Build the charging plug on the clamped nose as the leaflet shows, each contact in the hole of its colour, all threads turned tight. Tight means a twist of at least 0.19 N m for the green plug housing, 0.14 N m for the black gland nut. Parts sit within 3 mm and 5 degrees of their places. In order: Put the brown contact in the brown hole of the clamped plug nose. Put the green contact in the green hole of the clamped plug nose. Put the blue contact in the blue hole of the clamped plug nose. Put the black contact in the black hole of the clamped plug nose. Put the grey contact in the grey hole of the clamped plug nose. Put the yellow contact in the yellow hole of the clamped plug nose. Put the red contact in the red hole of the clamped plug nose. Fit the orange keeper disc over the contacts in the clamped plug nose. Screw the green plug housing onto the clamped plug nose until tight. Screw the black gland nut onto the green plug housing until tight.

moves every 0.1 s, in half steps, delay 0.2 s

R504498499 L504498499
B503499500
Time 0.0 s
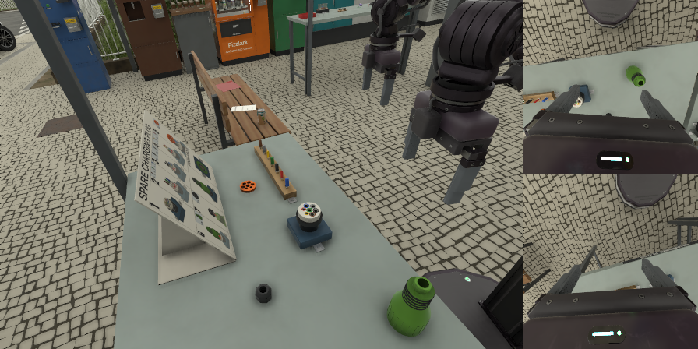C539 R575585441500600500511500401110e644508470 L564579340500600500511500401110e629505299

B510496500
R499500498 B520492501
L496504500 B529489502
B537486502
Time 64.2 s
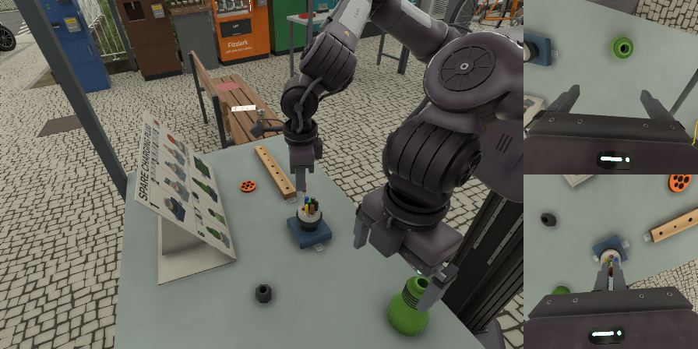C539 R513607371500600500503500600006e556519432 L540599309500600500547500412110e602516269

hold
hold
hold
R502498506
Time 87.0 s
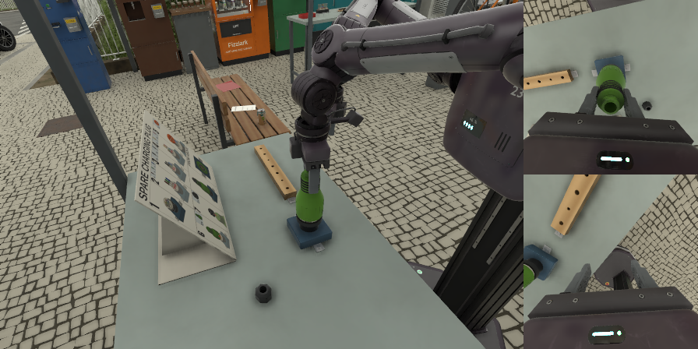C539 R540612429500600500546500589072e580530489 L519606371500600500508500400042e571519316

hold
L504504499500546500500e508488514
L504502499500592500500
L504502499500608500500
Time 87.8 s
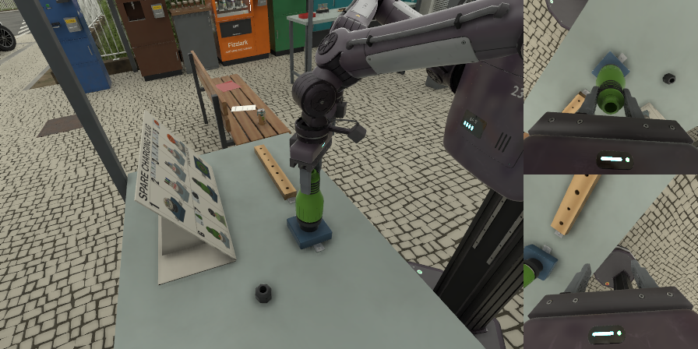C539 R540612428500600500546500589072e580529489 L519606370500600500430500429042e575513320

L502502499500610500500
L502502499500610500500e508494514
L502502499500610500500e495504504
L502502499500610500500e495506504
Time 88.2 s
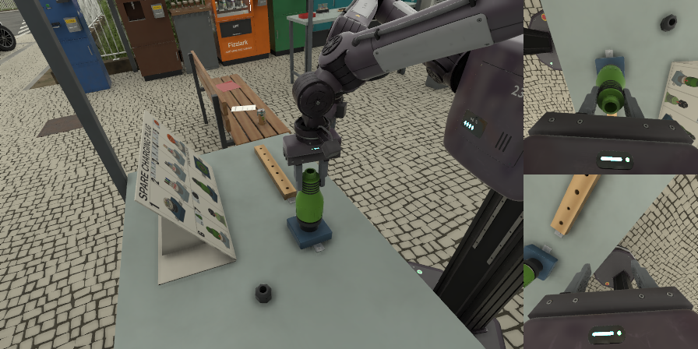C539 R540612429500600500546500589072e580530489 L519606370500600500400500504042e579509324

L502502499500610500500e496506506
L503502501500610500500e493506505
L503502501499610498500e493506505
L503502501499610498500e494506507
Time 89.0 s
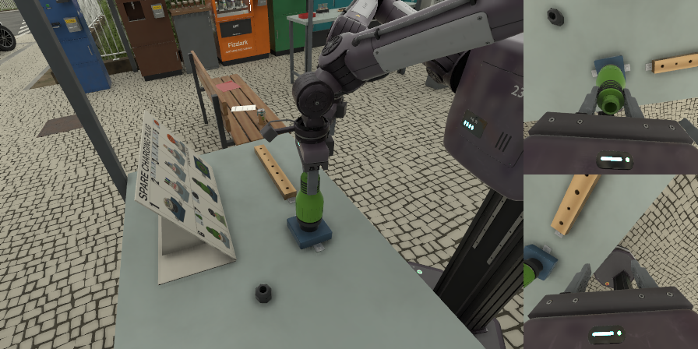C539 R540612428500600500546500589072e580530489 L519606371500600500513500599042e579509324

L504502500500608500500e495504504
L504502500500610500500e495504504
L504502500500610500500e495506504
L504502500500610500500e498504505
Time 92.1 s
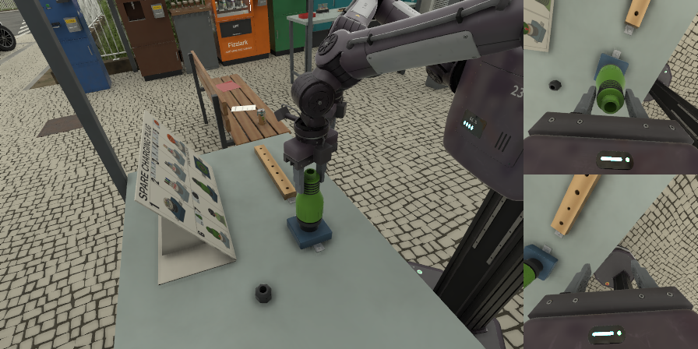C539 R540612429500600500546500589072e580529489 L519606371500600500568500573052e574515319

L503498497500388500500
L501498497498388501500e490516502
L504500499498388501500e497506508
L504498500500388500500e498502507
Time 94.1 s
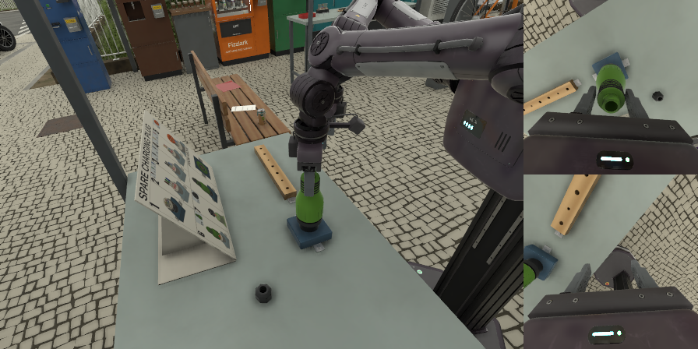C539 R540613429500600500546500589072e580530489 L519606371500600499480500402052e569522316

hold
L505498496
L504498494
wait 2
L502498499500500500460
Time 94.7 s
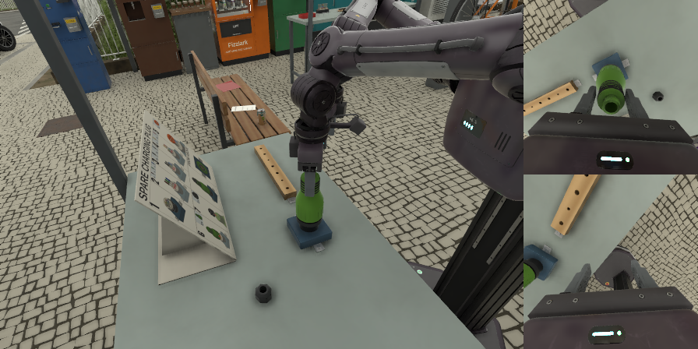C539 R540612429500600500546500589072e580530489 L519606370500600500480500402052e569522315

L502498499500500500460
L504500499500500500460
Le502496506
L503498497500500500460
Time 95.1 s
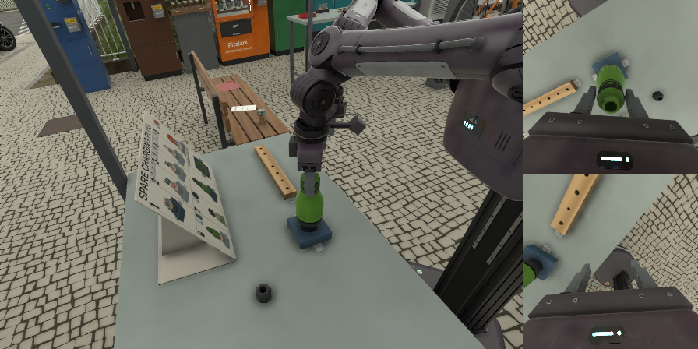C539 R540612429500600500546500589072e580530489 L519606371500600499480499402045e569522316

L503498497500500500490
L503498497500500500490
L503498497500526500490
L504498499500568500500
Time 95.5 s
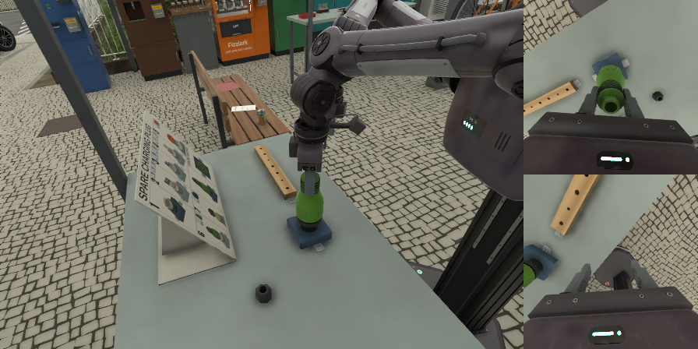C539 R540613429500600500546500589072e580529489 L519606371500600499480499402042e570521316

L502500499502596499500
L502500499502604499500e515478516
L504500499502604499500
L504500499500602500500
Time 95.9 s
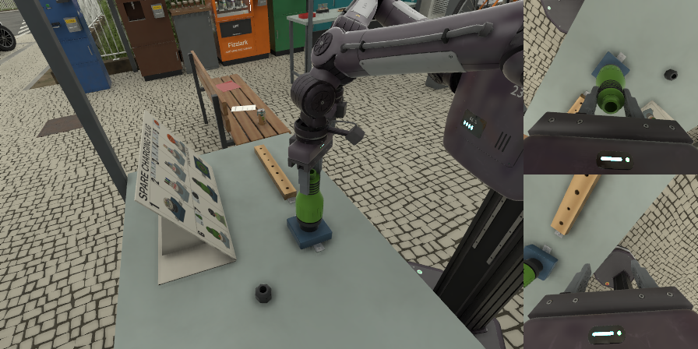C539 R540612428500600500546500589072e580529489 L519606371500600500426500433042e572517318

L504500499500602500500e516480519
L504500499500604500500
L504500499500604500500
L504500499499602498500e516482524
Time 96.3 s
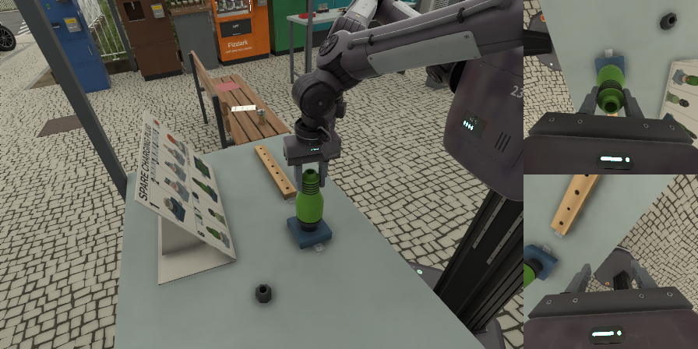C539 R540613429500600500546500589072e580530489 L519606370500600500400500505042e576512321

L504500499499604498500
L504500499500604500500e503498512
L504500499499602498500e498504505
L504500499499602498500e495504504
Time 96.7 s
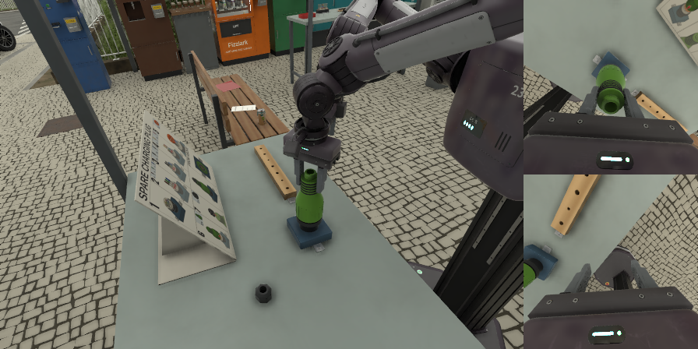C539 R540613429500600500546500589072e580530489 L519606371500600500433500574042e579509324

L506500498500602500500e495504504
L506500498500604500500e495506504
L506498498499604498500e496504506
L506498498500602500500e496504506
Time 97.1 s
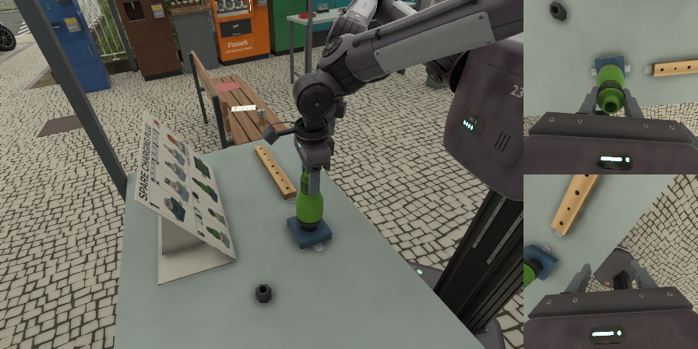C539 R540613429500600500546500589072e580530489 L519606371500600500505500600042e579509324

L506500498500602500500e497504508
L506500498500604500500e496506506
L505500496500604500500e496506506
L505500496498602501500e496506506
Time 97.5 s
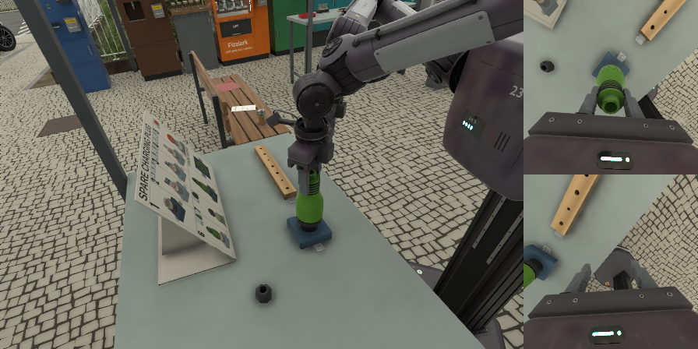C539 R540613429500600500546500589072e580530489 L519606371500600500574500567042e579509324

L505500496498602501500e496504506
L503498497500602500500e494504507
L503498497500576500500e493506505
L503498497500534500500
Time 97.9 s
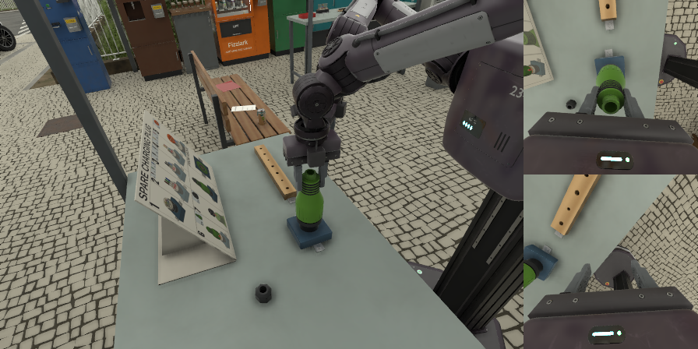C539 R540612429500600500546500589072e580529489 L519606371500600500600500495042e579509324

L503498497500508500500
hold
L503498497500500500510
hold
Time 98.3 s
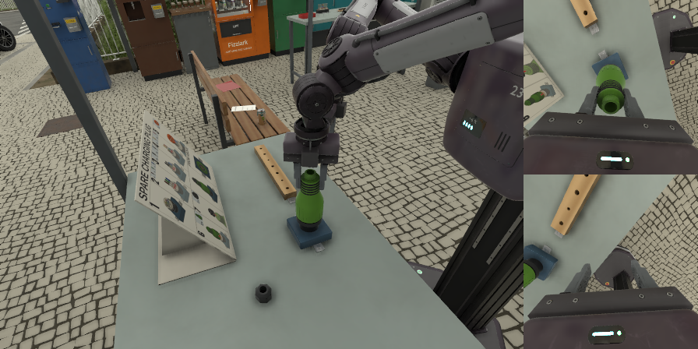C539 R540612429500600500546500589072e580530489 L519606371500600500598500480042e579509324

hold
hold
hold
L502500499500470500500
L504500499500424500500
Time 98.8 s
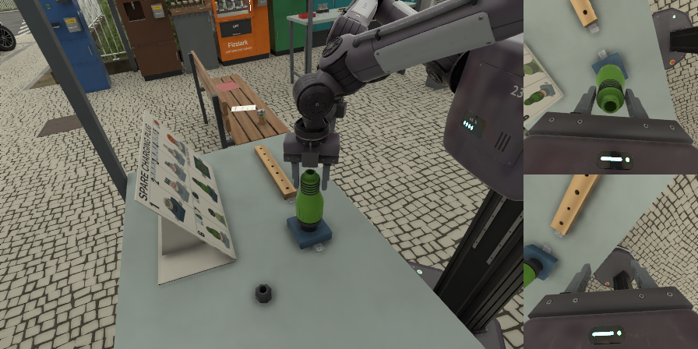C539 R540612428500600500546500589072e580530489 L519606370500600500598500480052e579509324

L504498499500396500500
L501498497500388500500
L502498499500388500500
L504498499498388501500
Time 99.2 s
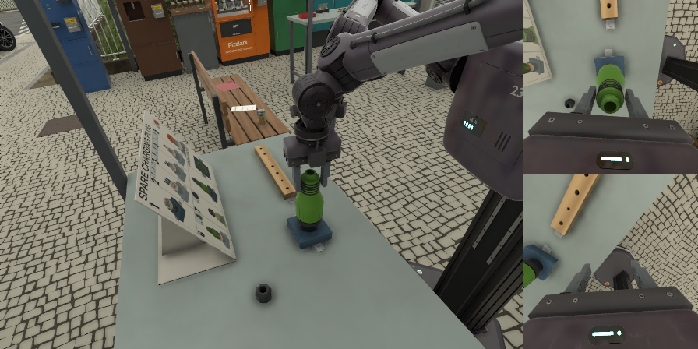C539 R540612429500600500546500589072e580530489 L519606371500600500593500538052e575513320

L504498499498388501500
L504500499500386500500
L503500497500386500500e484522493
L503500497500388500500e492510501
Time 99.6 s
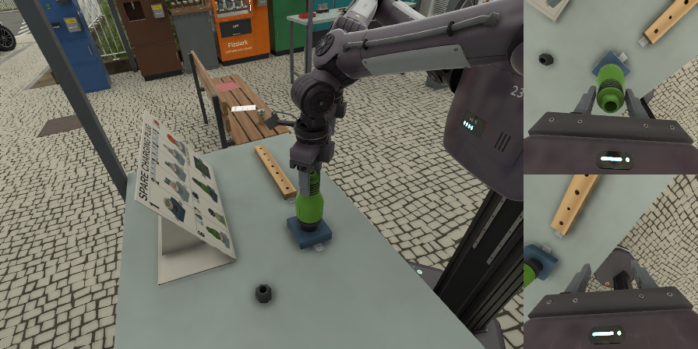C539 R540612429500600500546500589072e580530489 L519606371500600500532500595052e571519317

L502498499499388503500e498502505
L504498499498388501500e498502507
L504498499500388500500e498504505
L504500499500388500500e500504504
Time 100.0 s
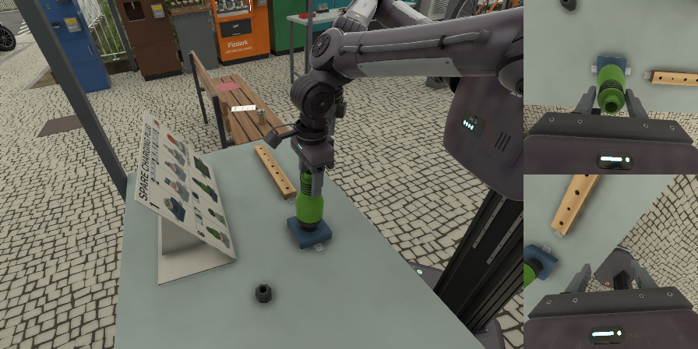C539 R540612428500600500546500589072e580529489 L519606371500600500449500586052e570520316

R501498497 L504500499500386500500e500502504
L502498499500386500500e499502503
L502498499501388502500e497502503
L503498497500388500500e500502504
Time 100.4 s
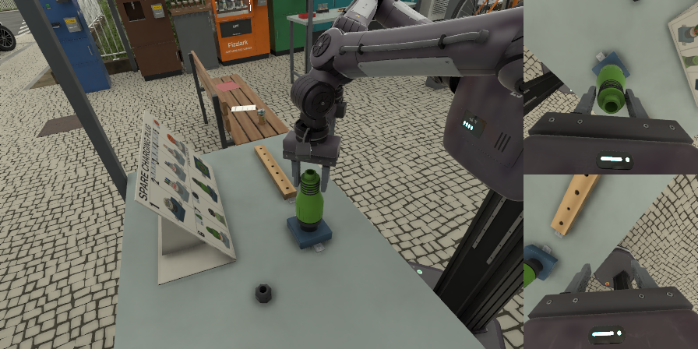C539 R540612429500600500546500589072e580529489 L519606371500600500402500518052e570520316

L503498497500388500500e498504505
L504498499500388500500e497504503
L504500499500386500500e498502505
L503500497500386500500e494508502
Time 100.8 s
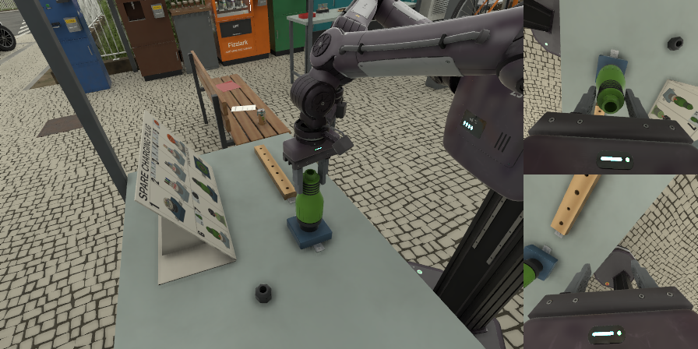C539 R540612429500600500546500589072e580529489 L519606371500600500422500438052e570520316

L504498499500418500500
L502498499500462500500
L501498497
hold
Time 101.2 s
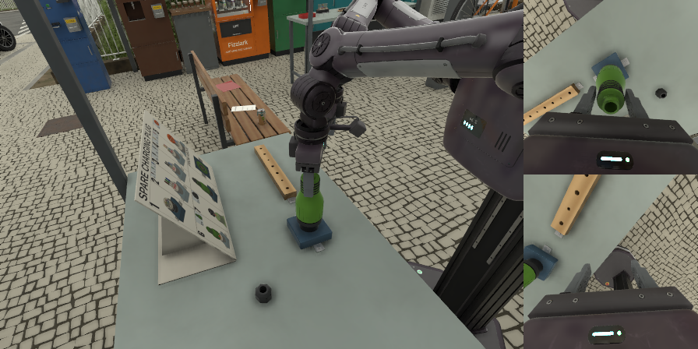C539 R540613429500600500546500589072e580529489 L519606371500600500479500402052e569522316

L504500499501502502460
L504500499501502502460
L503498497500500500460
hold
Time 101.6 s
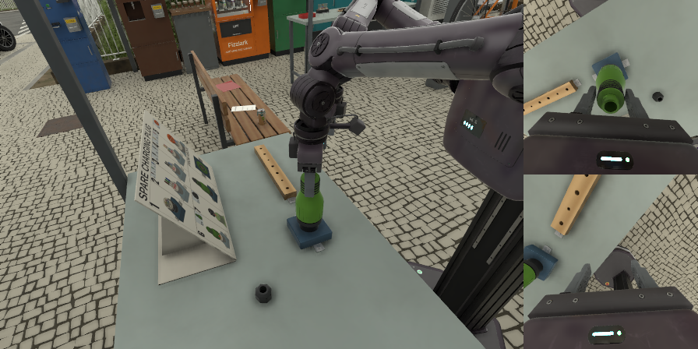C539 R540613429500600500546500589072e580529489 L519606371500600500480500402052e569522315

L502498499500500500460
L503500497500500500490
L503500497500500500490
L502500499500528500490
L502500499500570500500
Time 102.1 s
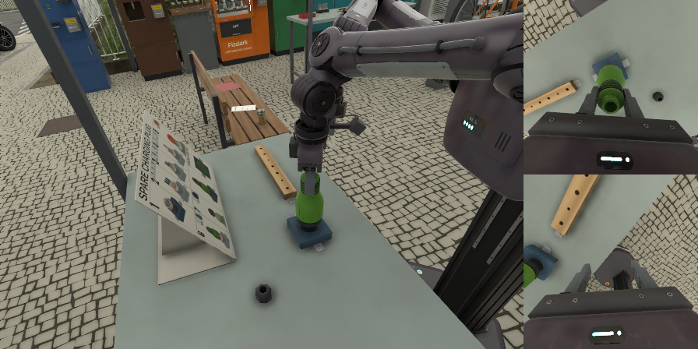C539 R540612429500600500546500589072e580529489 L519606371500600500480500402042e569522315

L502500499500596500500e512480515
L502500499500602500500
L502500499500604500500e517476517
L504500499500604500500
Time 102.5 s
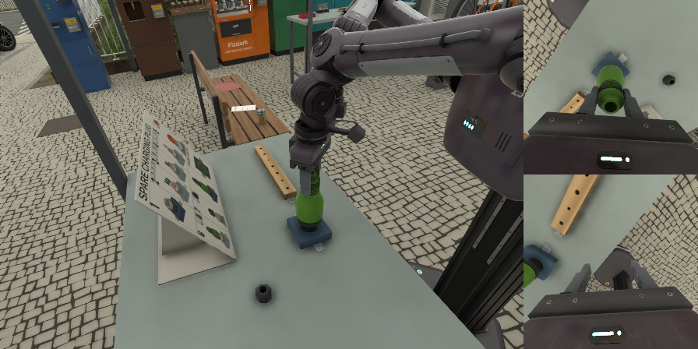C539 R540612428500600500546500589072e580529489 L519606371500600500433500426042e571518317

L504500499500604500500
L504500499500602500500
L504500499500602500500e518480523
L504500499500604500500
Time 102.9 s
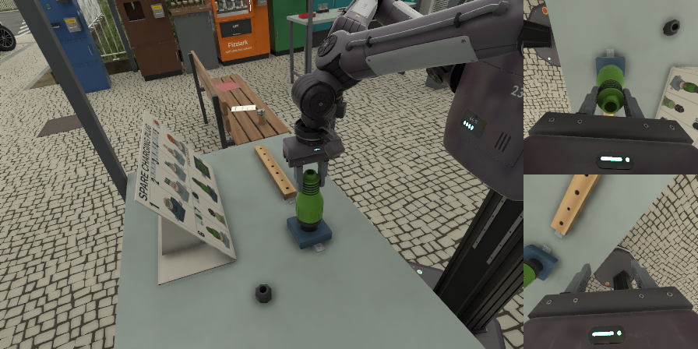C539 R540613429500600500546500589072e580530489 L519606370500600500400500496042e575513320

L504500499500604500500
L504500499500602500500e506494515
L504500499500602500500e499500509
L504500499500604500500e496504506
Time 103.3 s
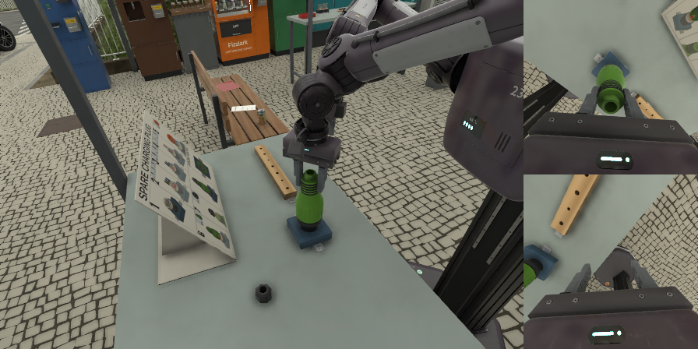C539 R540613429500600500546500589072e580530489 L519606371500600500426500568042e579509324

L504500499500604500500e494506502
L506500498500602500500e494506502
L506500498500602500500e498502505
L506500498500604500500e498502505
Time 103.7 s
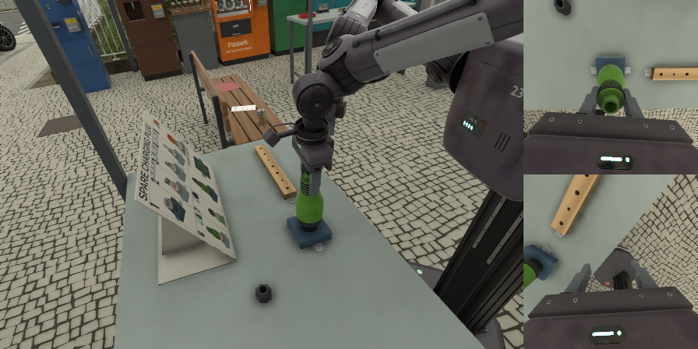C539 R540613429500600500546500589072e580530489 L519607371500600500495500600042e579509324

L506500498500604500500e496504506
L506500498500604500500e495506504
L505500496500604500500e494506502
L505500496500604500500e495504504
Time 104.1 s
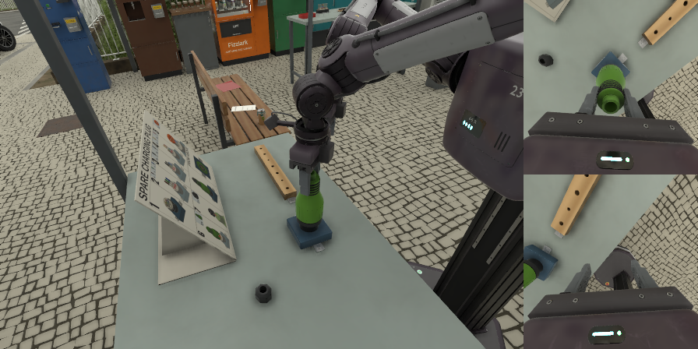C539 R539613429500600500546500589072e580530489 L519607371500600500568500574042e579509324

L505500496500602500500e497502508
L503500497500602500500e496504506
L503500497500576500500
L503500497500534500500e495506504
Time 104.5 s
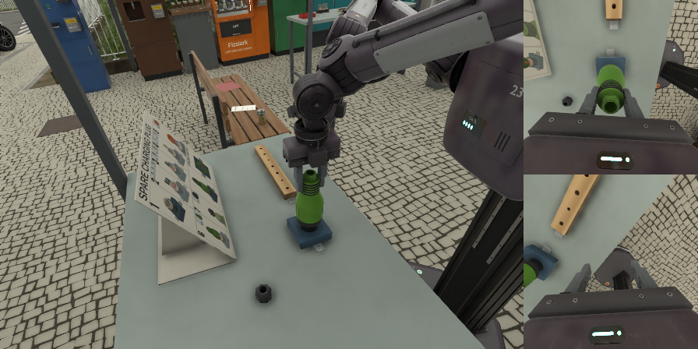C539 R540613429500600500546500589072e580529489 L519607371500600500600500505042e579509324

hold
hold
L503500497500500500510
hold
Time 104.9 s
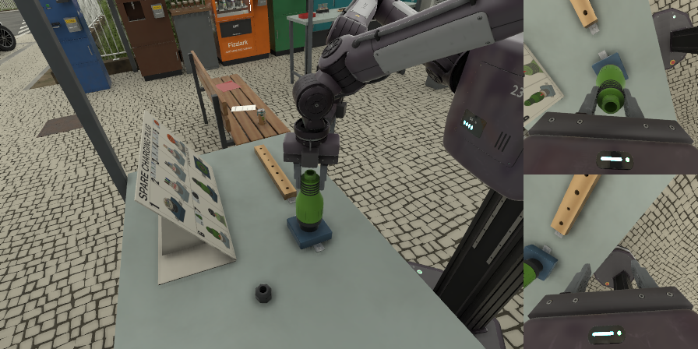C539 R540613429500600500546500589072e580529489 L519607371500600500598500480042e579509324

hold
hold
hold
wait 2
L502498499500470500500
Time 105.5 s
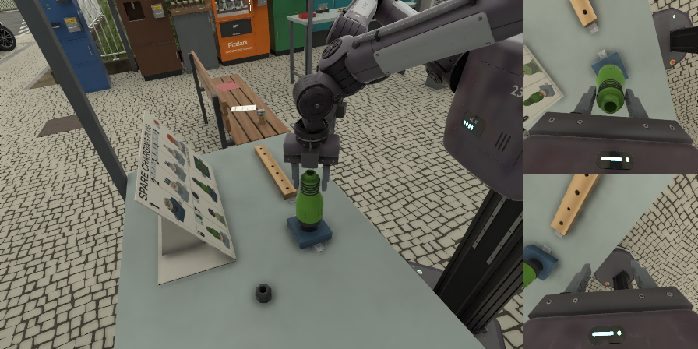C539 R540612428500600500546500589072e580529489 L519607370500600500598500480052e579509324

L504498499500424500500
L504498499500396500500
L501498497501388502500
L501498497500388500500
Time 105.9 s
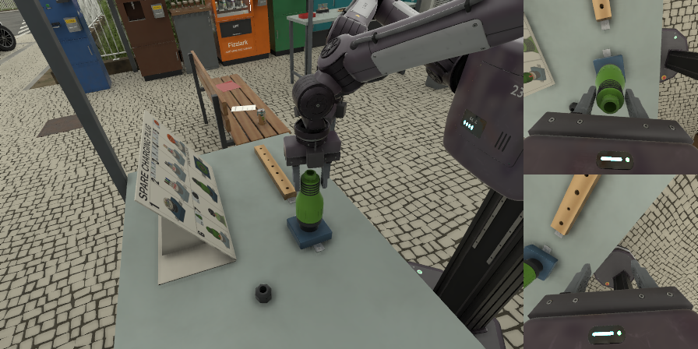C539 R540612429500600500546500589072e580529489 L519607371500600500596500527052e576512321

L504498499500388500500
L504498499498388501500
L504498499498388501500
L504500499500388500500e483526494
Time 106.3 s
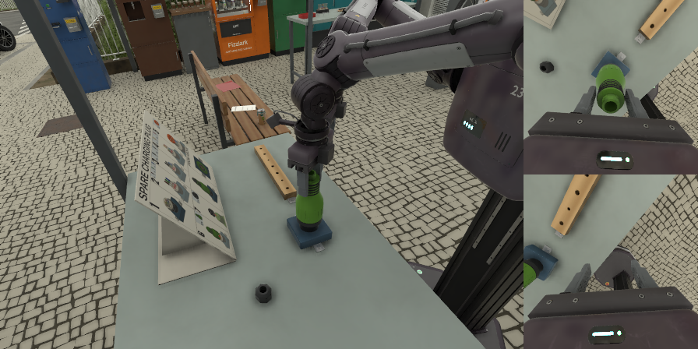C539 R540613429500600500546500589072e580529489 L519607371500600500542500591052e572518317

L503500497500386500500e491514499
L503500497500388500500e498504505
L502498499500388500500e498504505
L502498499500388500500e498502505
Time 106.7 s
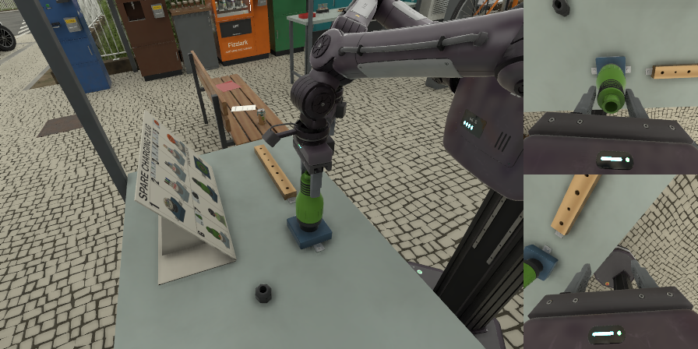C539 R540613428500600500546500589072e580530489 L519607370500600500459500591052e570521316

L504498499500386500500e500500504
L504498499500386500500e500502504
L504500499500388500500e497504503
L504500499500388500500e498502505
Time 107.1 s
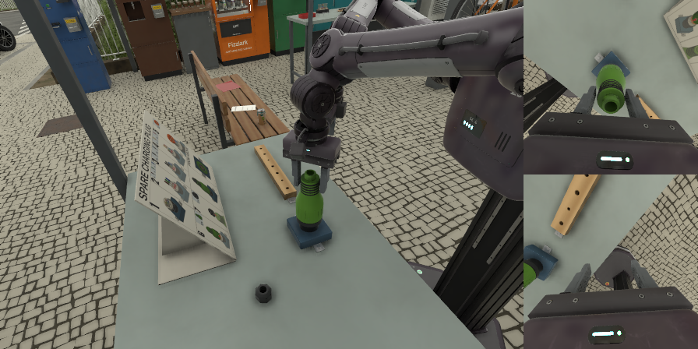C539 R540613429500600500546500589072e580530489 L519607371500600500404500529052e570521316

L503498497500388500500e500502504
L503498497500386500500e497504503
L502498499500386500500e498502505
L502500499500388500500e498500507
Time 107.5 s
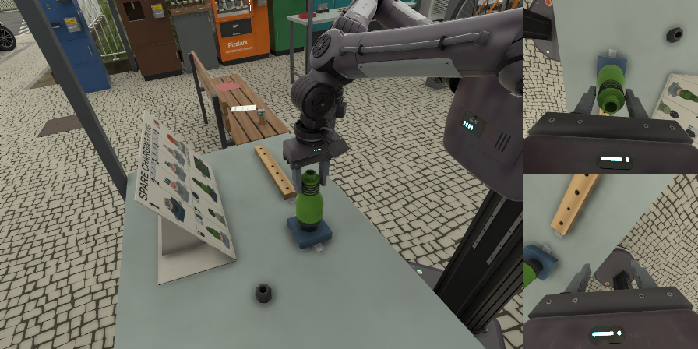C539 R540612429500600500546500589072e580530489 L519607371500600500415500447052e570521316

L504500499500388500500e496506501
L504498499500416500500
L503498497500462500500
hold
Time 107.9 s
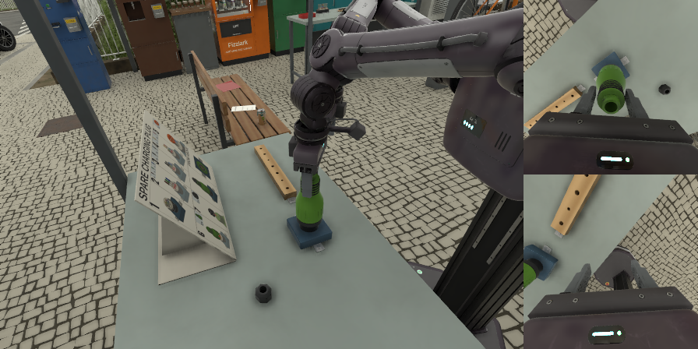C539 R540613429500600500546500589072e580529489 L519607371500600500476500403052e569521316

hold
L504498499500502500460
L502498499500500500460
L502500499501500502460
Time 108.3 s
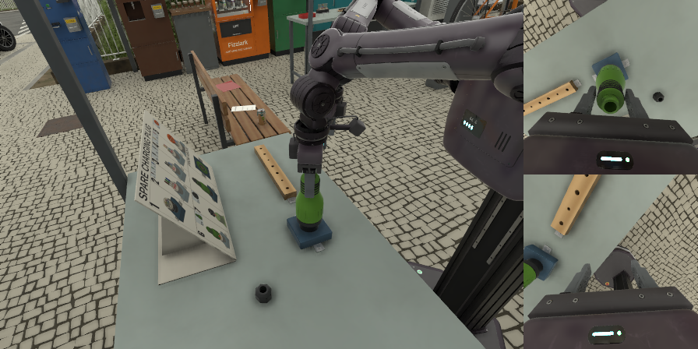C539 R540613429500600500546500589072e580529489 L519607371500600500480500402052e569522315

L503500497501500502460
L504500499500500500490
L504500499500526500490
L504500499500568500490
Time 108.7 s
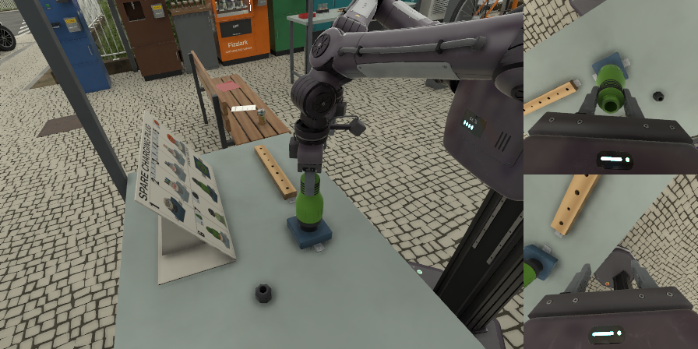C539 R540613429500600500546500589072e580529489 L519607371500600500480500402042e569522315

L504500499500594500500e513480516
L504500499500600500500
L504500499500600500500
L504500499500600500500e514478520
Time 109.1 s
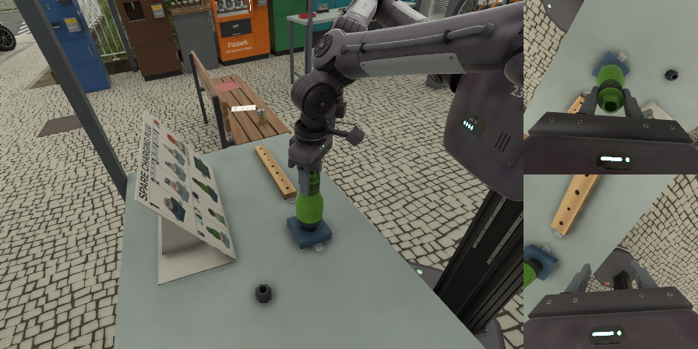C539 R540613429500600500546500589072e580530489 L519607371500600500427500432042e572518317

L504500499500600500500
L504500499500600500500
L504500499500600500500
L504500499500600500500e519480525
